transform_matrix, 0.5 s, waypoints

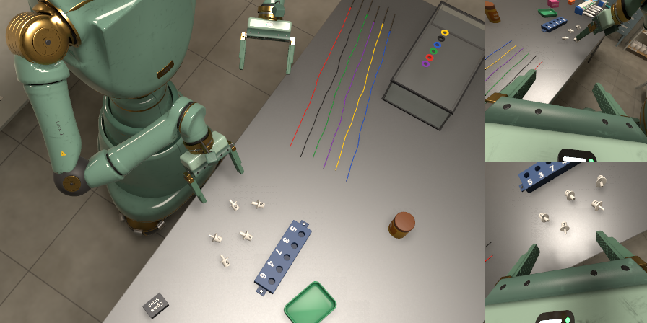R 459 -126 69, 56 -7 -82, -13 -99 0, 110. L 341 173 126, 51 -71 -48, -81 -58 -1, 110. Camera 828 -529 1376, -26 33 -91, 75 66 3
right matrix: 0.818 -0.126 0.561 0.459 -0.105 -0.992 -0.069 -0.126 0.565 -0.002 -0.825 0.069; gripper: 0.110
left matrix: 0.271 -0.814 0.514 0.341 -0.399 -0.581 -0.709 0.173 0.876 -0.013 -0.482 0.126; gripper: 0.110

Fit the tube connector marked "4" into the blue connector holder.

right matrix: 0.728 -0.108 0.677 0.473 -0.079 -0.994 -0.074 -0.126 0.681 0.000 -0.732 0.033; gripper: 0.030
left matrix: 0.271 -0.814 0.514 0.341 -0.399 -0.581 -0.709 0.173 0.876 -0.012 -0.482 0.126
